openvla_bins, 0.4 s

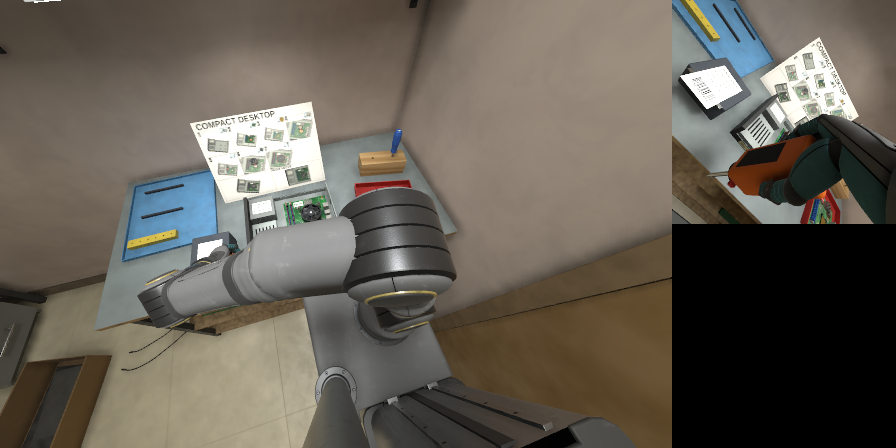R -233 106 532, 18 46 87, -25 -83 49, 36, tips 12 14 105, 17 62 105, 4 63 105. Base. Camera 745, 0 -50 -86

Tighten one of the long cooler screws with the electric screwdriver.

127 175 188 129 126 124 67 128 128 128 128 128 128 128 128 128 128 128 128
